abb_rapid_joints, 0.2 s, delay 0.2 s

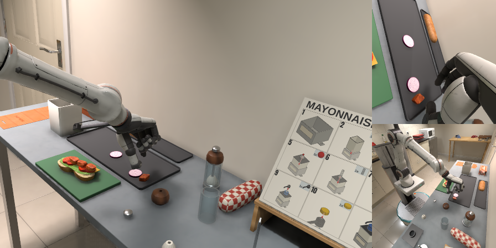R joints -8 8 112 21 22 -73, 669 116 71, 28 -25 -93, 69 73 2, 26, tips 23 33 156, 23 100 157, 9 62 106, -14 57 94, -30 56 85. Torso joints 376. Base. Camera 176 -710 632, 57 72 -40, 80 -59 8
MoveAbsJ [-8.3,8.1,112.0,21.0,22.3,-73.3], vmax, fine, tool0;
g_MoveTo 26.2;
Set_thumb [23.2,33.2,155.6];
Set_index [23.3,99.8,156.7];
Set_middle [8.5,61.6,105.7];
Set_ring [-14.1,57.0,94.0];
Set_little [-30.0,55.5,85.0];
Set_torso [375.8];
Set_base [0.0,0.0,0.0];

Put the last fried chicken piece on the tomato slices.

MoveAbsJ [-5.0,12.9,109.7,32.4,27.0,-85.4], vmax, fine, tool0;
g_MoveTo 26.0;
Set_thumb [23.2,33.2,154.6];
Set_index [22.9,99.9,156.5];
Set_middle [8.5,61.6,105.9];
Set_ring [-14.1,57.0,93.8];
Set_little [-29.6,55.6,84.8];
Set_base [0.0,0.1,0.0];
